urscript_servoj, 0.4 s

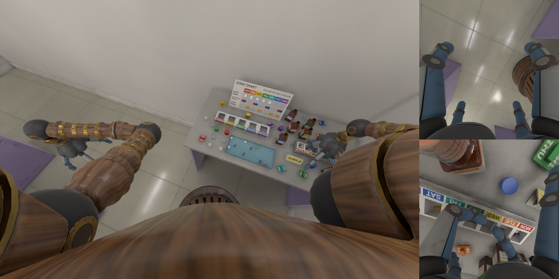R joints 91 99 -140 104 87 -39 -31, 363 -683 28, 0 0 -100, 75 66 0, 23, tips 0 -21 163, 144 0 159, 0 21 163, -143 0 160. L joints -7 48 87 105 -49 -102 42, 437 651 72, 0 0 -100, 69 -73 0, 195, tips 0 110 179, 110 0 179, 0 -110 179, -110 0 179. Torso joints 417. Camera 97 -7 841, 44 -3 -90, -8 -100 0
servoj([1.5910, 1.7287, -2.4455, 1.8212, 1.5144, -0.6871, -0.5388]) # right
rq_move(225) # right
set_thumb([0.000, -0.021, 0.163]) # right
set_index([0.144, 0.000, 0.159]) # right
set_middle([0.000, 0.021, 0.163]) # right
set_ring([-0.143, 0.000, 0.160]) # right
servoj([-0.1243, 0.8302, 1.5150, 1.8267, -0.8494, -1.7799, 0.7285]) # left
rq_move(0) # left
set_thumb([0.000, 0.110, 0.179]) # left
set_index([0.110, 0.000, 0.179]) # left
set_middle([0.000, -0.110, 0.179]) # left
set_ring([-0.110, 0.000, 0.179]) # left
set_torso([0.417])

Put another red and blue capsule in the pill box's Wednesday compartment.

servoj([1.5938, 1.7433, -2.4385, 1.8451, 1.5101, -0.6922, -0.5217]) # right
rq_move(230) # right
set_thumb([0.000, -0.020, 0.162]) # right
set_index([0.146, 0.000, 0.158]) # right
set_middle([0.000, 0.019, 0.162]) # right
set_ring([-0.146, 0.000, 0.158]) # right
